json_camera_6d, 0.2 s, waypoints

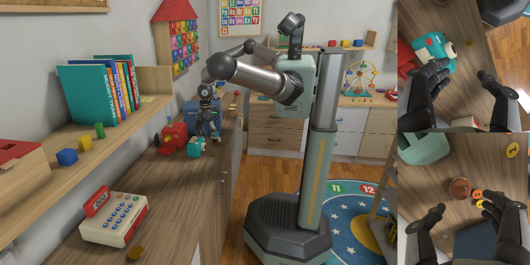R 93 -217 1812, 5 90 43, 82 20 -53, 71, tips 0 -46 145, 23 44 146, 0 44 146, -23 44 146. L 37 10 1261, 3 91 42, 71 28 -65, 53, tips 0 36 145, 23 -35 147, 0 -35 147, -23 -35 147. Base. Camera 1464, -6 -90 -43
{"right": {"position": [0.093, -0.217, 1.812], "rotation": [0.563, -0.386, 0.731, 0.825, 0.204, -0.528], "gripper": 0.071, "thumb": [0.000, -0.046, 0.145], "index": [0.023, 0.044, 0.146], "middle": [0.000, 0.044, 0.146], "ring": [-0.023, 0.044, 0.146]}, "left": {"position": [0.037, 0.010, 1.261], "rotation": [0.708, -0.314, 0.632, 0.705, 0.282, -0.650], "gripper": 0.053, "thumb": [0.000, 0.036, 0.145], "index": [0.023, -0.035, 0.147], "middle": [0.000, -0.035, 0.147], "ring": [-0.023, -0.035, 0.147]}, "base": [0.000, 0.000, 0.000]}

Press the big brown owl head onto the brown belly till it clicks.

{"right": {"position": [0.087, -0.208, 1.824], "rotation": [0.570, -0.379, 0.729, 0.821, 0.213, -0.530], "gripper": 0.072, "thumb": [0.000, -0.046, 0.145], "index": [0.023, 0.044, 0.146], "middle": [0.000, 0.044, 0.146], "ring": [-0.023, 0.044, 0.146]}, "left": {"position": [0.017, 0.037, 1.208], "rotation": [0.585, -0.369, 0.722, 0.810, 0.215, -0.546], "gripper": 0.053, "thumb": [0.000, 0.036, 0.144], "index": [0.023, -0.035, 0.147], "middle": [0.000, -0.035, 0.147], "ring": [-0.023, -0.034, 0.146]}, "base": [0.000, 0.000, 0.000]}
